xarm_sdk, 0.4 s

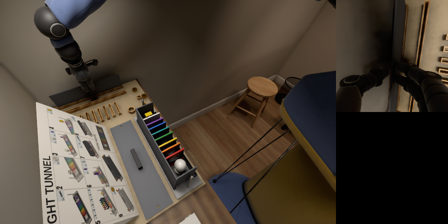R 880 -579 115, 15 -35 -93, -35 86 -38, 10, tips 0 -17 176, 15 15 178, -15 16 178. Base. Camera 549 94 663, -9 -62 -78, -99 13 1
arm.set_servo_cartesian([879.8, -578.9, 115.2, -157.9, 0.3, -157.8])
arm.set_gripper_position(57)
arm.move_thumb(0.0, -17.2, 176.2)
arm.move_index(15.2, 15.3, 177.9)
arm.move_middle(-15.2, 15.7, 177.7)
base.move(0.0, 0.0, 0.0)

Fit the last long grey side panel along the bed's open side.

arm.set_servo_cartesian([880.2, -579.0, 115.1, -158.0, 0.2, -157.8])
arm.set_gripper_position(13)
arm.move_thumb(0.0, -13.7, 176.2)
arm.move_index(15.2, 11.3, 177.9)
arm.move_middle(-15.2, 12.2, 177.7)
base.move(0.1, 0.0, 0.0)
